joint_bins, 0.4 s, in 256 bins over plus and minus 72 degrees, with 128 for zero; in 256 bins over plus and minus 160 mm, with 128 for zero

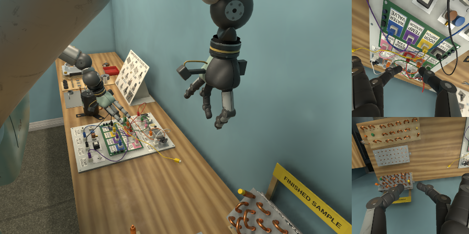R joints 140 20 -127 93 -72 46 65, 539 -145 522, 0 0 -100, 0 100 0, 27, tips 0 -23 145, 23 103 129, 0 21 147, -23 103 129. L joints 58 98 -93 115 -36 -17 36, 394 524 163, 36 5 -93, -43 90 -12, 35, tips 0 27 145, 23 -102 130, 0 -25 147, -23 -102 129. Torso joints 927. Base. Camera 268 -537 807, 34 78 -53, 92 -38 5

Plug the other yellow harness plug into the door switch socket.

128 128 128 128 128 128 128 54 128 128 128 128 128 128 128 128 128 128 128 128 138 100 143 112 82 138 187 71 128 128 128 128 128 128 128 128 128 128 128 128 128 128 128 128
